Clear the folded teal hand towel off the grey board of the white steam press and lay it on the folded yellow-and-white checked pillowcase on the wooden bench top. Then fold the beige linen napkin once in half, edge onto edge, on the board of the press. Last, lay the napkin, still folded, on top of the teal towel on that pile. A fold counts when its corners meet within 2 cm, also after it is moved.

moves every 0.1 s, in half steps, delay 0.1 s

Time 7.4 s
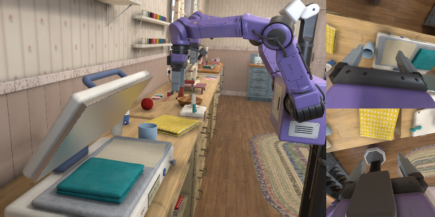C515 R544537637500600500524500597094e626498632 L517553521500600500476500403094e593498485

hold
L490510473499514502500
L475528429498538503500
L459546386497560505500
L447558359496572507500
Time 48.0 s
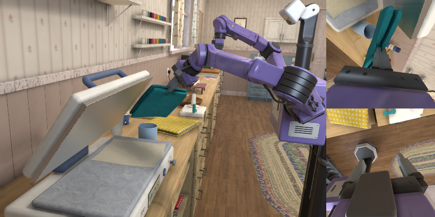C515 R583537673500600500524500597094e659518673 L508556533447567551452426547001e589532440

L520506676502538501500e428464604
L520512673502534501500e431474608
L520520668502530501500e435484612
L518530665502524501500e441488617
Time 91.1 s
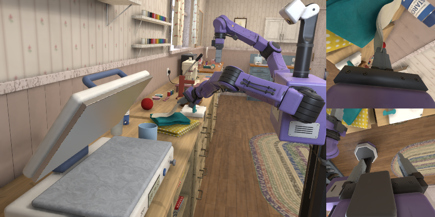C515 R583537674500600500524500597094e659518673 L530598649441550563435424498002e571545535

L554578507501500491500
L545570506501500491500
L531550502
L518530501
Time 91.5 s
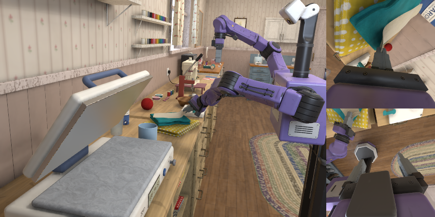C515 R584537674500600500524500597094e659518673 L538610650443552563431427498002e572550538

hold
hold
hold
hold
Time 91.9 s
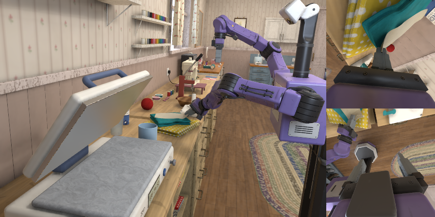C515 R583537674500600500524500597094e659518673 L539612650443553563431428498002e572551538

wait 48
L500470500
L498438499e498464487
L494406499e497452482
L489392498
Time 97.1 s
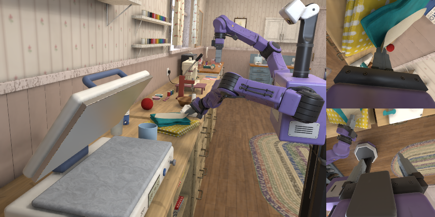C515 R583537674500600500524500597094e659518673 L539609651444553563431428498002e572549538

L480386498501500503500
L472386497500498504500
L459386494499498506500e503456483
L448388494500498507500
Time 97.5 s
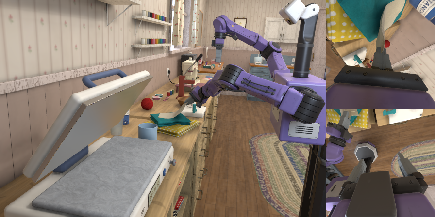C515 R583537674500600500524500597094e659518673 L536591650443552563431427498002e573539534

L431394491499498509500
L418404488500498512500
L405416487500498512500
L396426486501498514500e497508498
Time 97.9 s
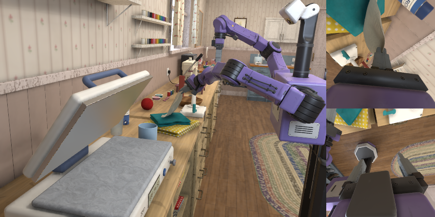C515 R583537674500600500524500597094e659518673 L528577649440551562434425498002e573536533

L388438484500498516500e496518502
L384452479501498517500e493526508
L382466475500498519500e495530509
L384474472500498519500e497534510
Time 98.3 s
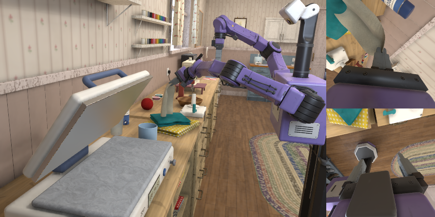C515 R583537674500600500524500597094e659518673 L510566646436545562441419498002e572539533

L388482470499498521500
L390488466500498523500
L391494464500498523500
L398496464500498523500
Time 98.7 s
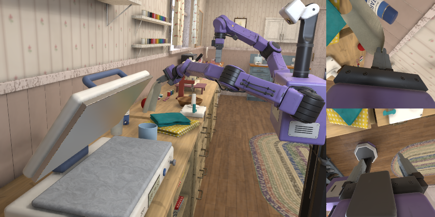C515 R583537674500600500524500597094e659518673 L493563642431539561450414497002e572544536

L423496472
L455498482500500512500
hold
hold
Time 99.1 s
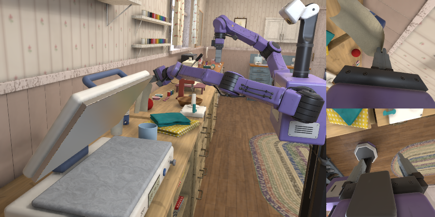C515 R583537674500600500524500597094e659518673 L482563638428533561457410497002e573549539

hold
hold
hold
hold
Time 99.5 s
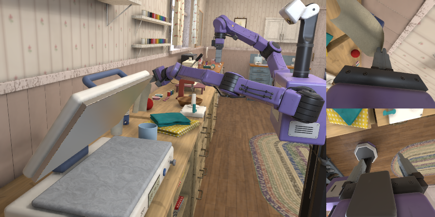C515 R583537674500600500524500597094e659518673 L481563638427532561458409498002e573549539

hold
hold
hold
hold
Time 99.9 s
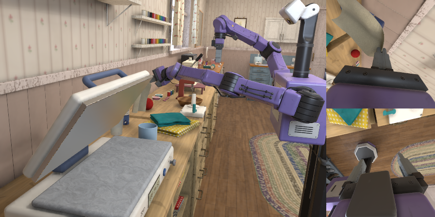C515 R583537674500600500524500597094e659518673 L481563638427532561458409498002e573549539

hold
hold
hold
hold
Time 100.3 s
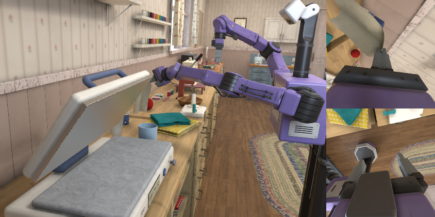C515 R583537674500600500524500597094e659518673 L481563638427532561458409498002e573549539

hold
hold
hold
hold
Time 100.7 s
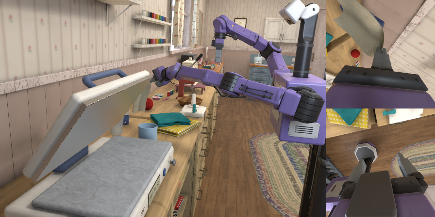C515 R583537674500600500524500597094e659518673 L481563638427532561458409498002e573549539

hold
hold
hold
hold
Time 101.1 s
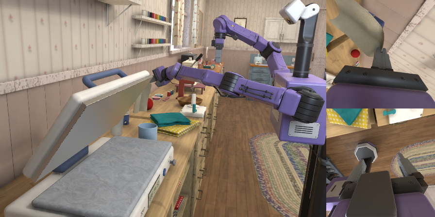C515 R583537674500600500524500597094e659518673 L481563638427532561458409498002e573549539

hold
hold
hold
hold
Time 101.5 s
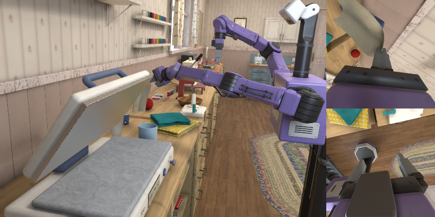C515 R583537674500600500524500597094e659518673 L481563638427532561458409498002e573549539

hold
hold
hold
hold
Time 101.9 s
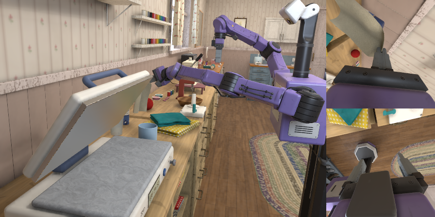C515 R583537674500600500524500597094e659518673 L481563638427532561458409498002e573549539

hold
hold
hold
L502506485500498488500
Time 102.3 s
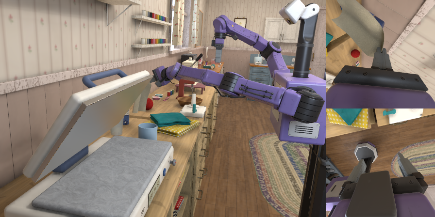C515 R583537674500600500524500597094e659518673 L481563638427532561458409498002e573549539

L505516473500496477500
L508524463502494466500
L511530462503496460500
L511534467504496458500
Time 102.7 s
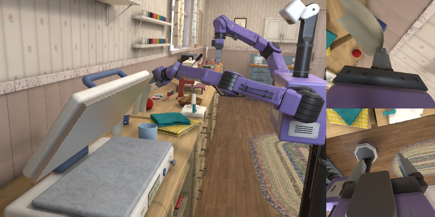C515 R583537674500600500524500597094e659518673 L481565635429538560450413496002e571548535

L512540472502496457500
L511544478502496457500
L510544483503496460500
L507534488503496472500
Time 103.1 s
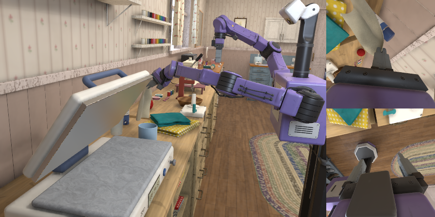C515 R583537674500600500524500597094e659518673 L483571630439553559431428493002e569548532

L506520494501498482500
hold
L501502498
hold
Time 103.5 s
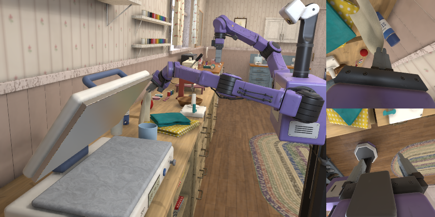C515 R583537674500600500524500597094e659518673 L484574629444558559424435492002e569549533

hold
hold
hold
hold
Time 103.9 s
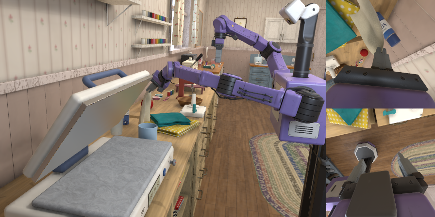C515 R583537674500600500524500597094e659518673 L484575629444559559424436492002e569550533

hold
hold
hold
hold
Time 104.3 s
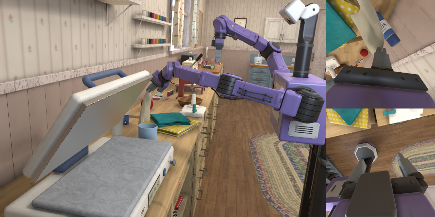C515 R583537674500600500524500597094e659518673 L484575629444559559424436492002e569550533

L512502514500500504500
L526506530500500512500
L541508544499498513500e502496504
L552508545500496512500
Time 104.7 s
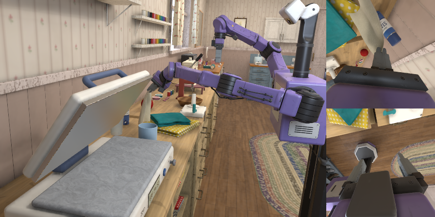C515 R583537674500600500524500597094e659518673 L486575632442556558427433492002e569549533

L562510540500494507500
L571512533500492504500
L580516527499490502500
L584518523500490500500
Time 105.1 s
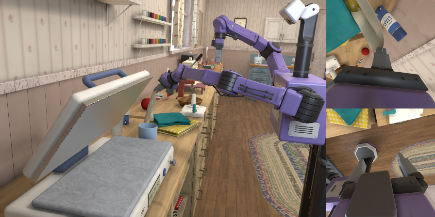C515 R583537674500600500524500597094e659518673 L496577638438554556429430489002e570546533

L588526520498490499500e508470498
L589532519500490500500e509476501
L588540516500492500500
L587546515499492502500
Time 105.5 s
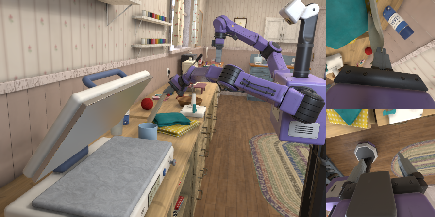C515 R584537674500600500524500597094e659518673 L508580641435555553430430486002e571542533

L585556514499492502500
L582562512
L576568513501494503500e513508522
L570574512501496503500
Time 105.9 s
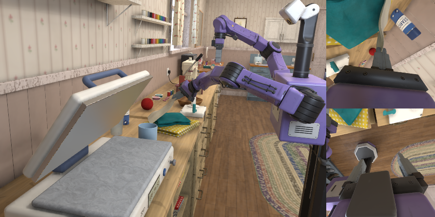C515 R584537674500600500524500597094e659518673 L520589643433554550431429484002e573540535

L564578510e507530523
L560578508499498502500e500546519
L555576510e498554515
L550572509e494564510
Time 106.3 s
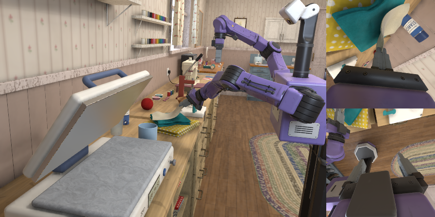C515 R583537674500600500524500597094e659518673 L530600645431553549432428483002e574543538

L544568508e497560512
L540562508e500556512
L529544506e500544507
Le501524503
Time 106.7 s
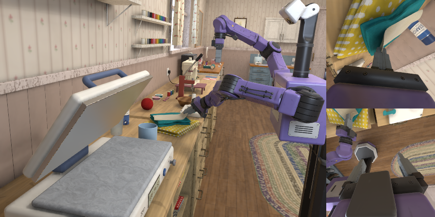C515 R583537674500600500524500597094e659518673 L537610646431553549433428483002e574552540

hold
hold
hold
hold
hold
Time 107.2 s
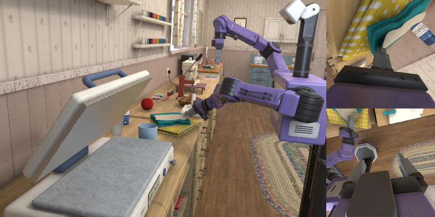C515 R584537674500600500524500597094e659518673 L538612646431553549433428483002e574555540

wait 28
L500472500
L500442500501502498500
L497412501500504500500e491458480
L494396499500506500500
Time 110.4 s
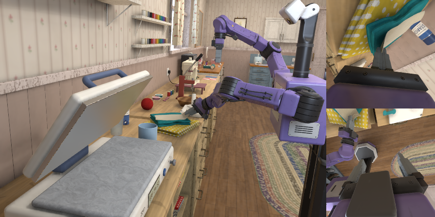C515 R583537674500600500524500597094e659518673 L538608646431553549432428483002e573551539

L486390496500506500500
L475386492500506500500
L465386488500506500500e487456467
L453388486502508501500
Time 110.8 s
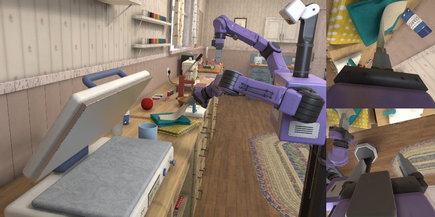C515 R583537674500600500524500597094e659518673 L536592646433553551432428486002e572544535

L439394482502508501500
L426402479502508501500
L413412473500506500500
L405422471500506500500e485494470
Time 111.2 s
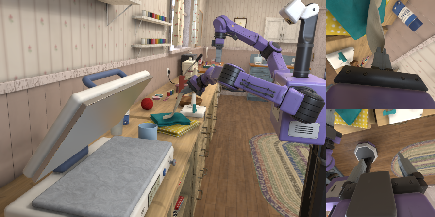C515 R583537674500600500524500597094e659518673 L527576643435553554432428488002e570539529

L398434469500506500500
L390446466
L388460465503506499500
L389470463
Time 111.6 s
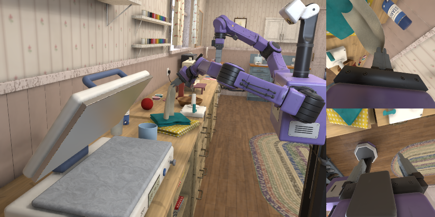C515 R584537674500600500524500597094e659518673 L514567639436553556431428490002e568539527

L393482464502504497500
L397492466
L406504469500502496500
L416514473500502496500
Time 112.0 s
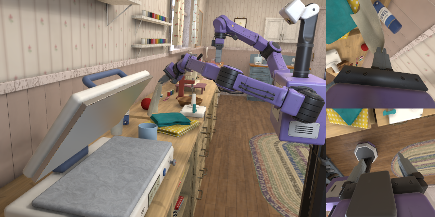C515 R583537674500600500524500597094e659518673 L498563634439554557430429491002e567542527

L431526475500502496500
L445538479500502496500
L459550482501500494500
L473558486501500494500
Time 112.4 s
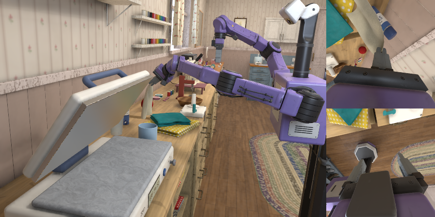C515 R583537674500600500524500597094e659518673 L485567630441556558428431492002e569548532

L485546491
hold
hold
hold
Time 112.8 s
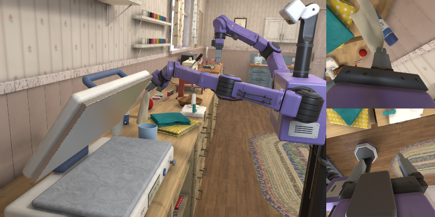C515 R583537674500600500524500597094e659518673 L482574628442557559426433492002e568551532

L500500500
hold
hold
hold
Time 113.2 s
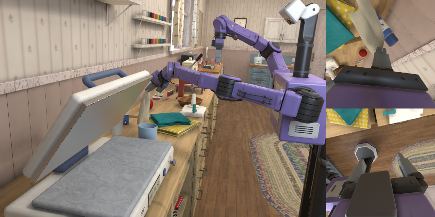C515 R583537674500600500524500597094e659518673 L482574628442557559426433492002e568551532

hold
hold
hold
hold
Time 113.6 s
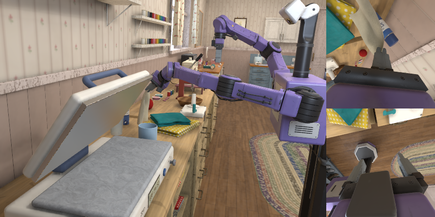C515 R583537674500600500524500597094e659518673 L482574628442557559426433492002e568551532

hold
hold
hold
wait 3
L510512506e495512492
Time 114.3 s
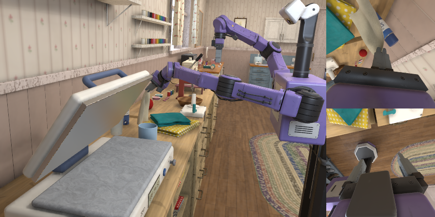C515 R583537674500600500524500597094e659518673 L482574628442557559426433492002e568551532

L521524512499500502500e491512488
L536534522500498504500
L547532526500496504500
L563530531500496504500
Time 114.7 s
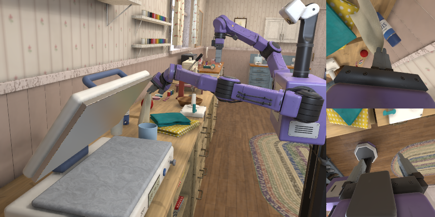C515 R583537674500600500524500597094e659518673 L485577630441556558427432492002e567552531

L574526533499496502500
L581528532499494502500
L584530532499494502500e501488498
L583534529498494503500e502492504
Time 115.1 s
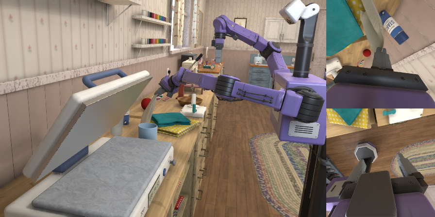C515 R583537674500600500524500597094e659518673 L498582636438555556429431490002e566550528

L583540529500494504500e505498508
L580546527500494504500e506504513
L578552526501494503500
L574558521501492503500
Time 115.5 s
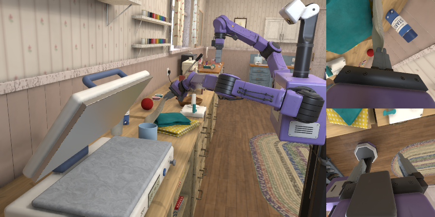C515 R583537674500600500524500597094e659518673 L510588640435554554431429488002e567550530

L570562519500492504500
L565568516
L560568513499494506500
L558570512
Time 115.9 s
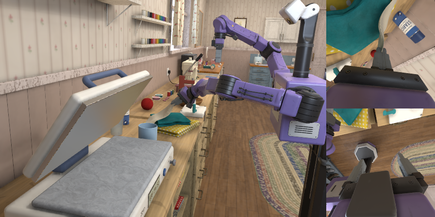C515 R583537674500600500524500597094e659518673 L519597643433553552432428486002e568551532

L555566510500496504500e512530523
L554558511e511530521
L550550509
L550538509
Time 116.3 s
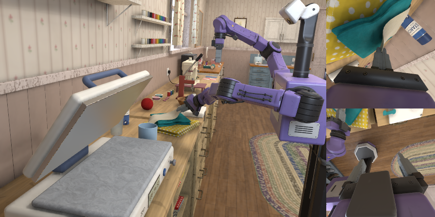C515 R583537674500600500524500597094e659518673 L528608645430551550434426484002e571556536

L552530510499500497500
L552522510500500496500
L549516511
L537512508500500496500
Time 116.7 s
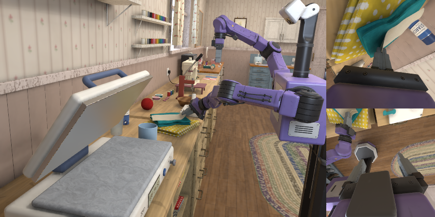C515 R583537674500600500524500597094e659518673 L536612646431552550433427484002e572557539

hold
hold
hold
hold
hold
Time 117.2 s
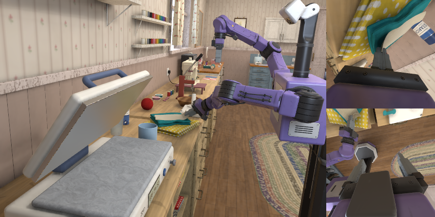C515 R583537674500600500524500597094e659518673 L538612647431553550433427485002e573557539

hold
hold
hold
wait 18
L504494500501500498519
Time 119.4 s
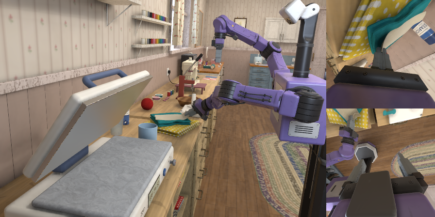C515 R583537674500600500524500597094e659518673 L538612647431553550433428485002e573557539

L509486501501500498522
L528478500e498494499
L549474497500500500514
L567460494
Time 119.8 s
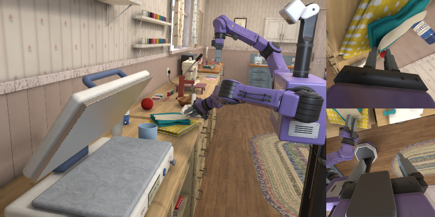C515 R583537674500600500524500597094e659518673 L539611647432553550432428484024e573557539

L575444487500500500523
L579422482e497454489
L580406476500500500524e496448484
L580392471e499442483
